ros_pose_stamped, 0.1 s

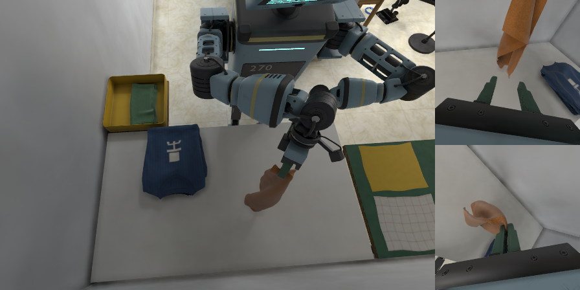R 578 -80 519, 46 -20 -87, 71 -50 49, 4. L 405 57 297, 73 -44 -52, -52 -86 1, 45. Base. Camera 708 -280 1114, -35 3 -94, 6 100 1
right_pose: {position: {x: 0.5780, y: -0.0802, z: 0.5193}, orientation: {x: 0.852, y: 0.454, z: 0.158, w: 0.205}}
right_gripper: {position: 0.0041}
left_pose: {position: {x: 0.4046, y: 0.0565, z: 0.2974}, orientation: {x: 0.841, y: -0.232, z: 0.470, w: 0.133}}
left_gripper: {position: 0.0450}
base: {forward: 0.0000, left: 0.0000, turn_left: 0.000}

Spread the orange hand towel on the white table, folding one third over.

right_pose: {position: {x: 0.5768, y: -0.0828, z: 0.5202}, orientation: {x: 0.824, y: 0.502, z: 0.172, w: 0.201}}
right_gripper: {position: 0.0000}
left_pose: {position: {x: 0.4077, y: 0.0593, z: 0.3022}, orientation: {x: 0.830, y: -0.255, z: 0.472, w: 0.154}}
